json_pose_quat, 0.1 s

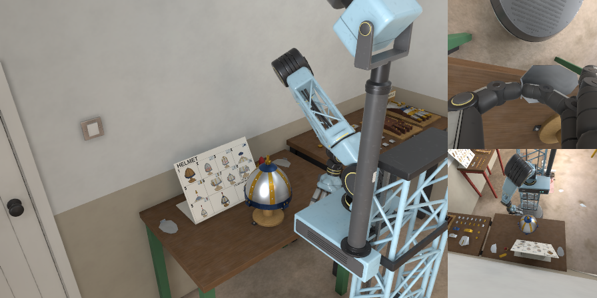R 357 -156 51, -4 23 -97, -22 95 23, 0, tips 0 -13 158, 30 102 174, 0 8 160, -30 98 176. Base. Camera -583 1009 1200, 73 -48 -49, -58 -81 -6
{"arm": {"position": [0.357, -0.156, 0.051], "rotation": [0.005, 0.110, -0.987, -0.118], "gripper": 0.000, "thumb": [0.000, -0.013, 0.158], "index": [0.030, 0.102, 0.174], "middle": [0.000, 0.008, 0.160], "ring": [-0.030, 0.098, 0.176]}, "base": [0.000, 0.000, 0.000]}

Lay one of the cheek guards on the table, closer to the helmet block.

{"arm": {"position": [0.367, -0.191, 0.049], "rotation": [-0.001, 0.028, -0.998, -0.053], "thumb": [0.000, -0.009, 0.154], "index": [0.030, 0.108, 0.170], "middle": [0.000, -0.001, 0.154], "ring": [-0.030, 0.098, 0.175]}}
